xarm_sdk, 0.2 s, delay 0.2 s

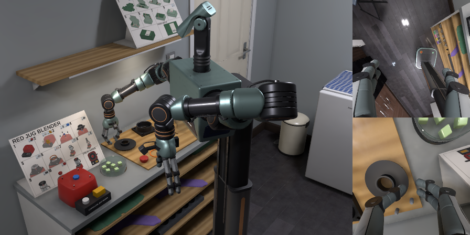R 330 -581 77, -2 2 -100, 98 22 -2, 21, tips 0 -19 146, 12 18 147, -12 19 147. L 314 326 445, 0 0 -100, 0 -100 0, 126, tips 0 75 145, 12 -74 147, -12 -74 147. Base. Camera 612 1251 1158, -30 -83 -46, -94 35 -2
right.set_servo_cartesian([329.6, -580.8, 76.8, -179.0, -1.1, 102.6])
right.set_gripper_position(139)
right.move_thumb(0.0, -19.5, 145.7)
right.move_index(11.5, 18.0, 146.8)
right.move_middle(-11.5, 18.6, 146.8)
left.set_servo_cartesian([314.0, 325.7, 445.3, -180.0, 0.1, 0.0])
left.set_gripper_position(850)
left.move_thumb(0.0, 75.1, 145.4)
left.move_index(11.5, -74.1, 146.5)
left.move_middle(-11.5, -74.1, 146.5)
base.move(0.0, 0.0, 0.0)

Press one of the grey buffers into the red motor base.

right.set_servo_cartesian([340.8, -655.8, 65.4, -179.3, -0.6, 106.6])
right.move_thumb(0.0, -19.6, 145.7)
right.move_index(11.5, 18.8, 146.7)
right.move_middle(-11.5, 18.6, 146.7)
left.set_servo_cartesian([314.0, 325.4, 445.3, -180.0, 0.1, 0.0])
base.move(-0.2, 0.0, 0.0)
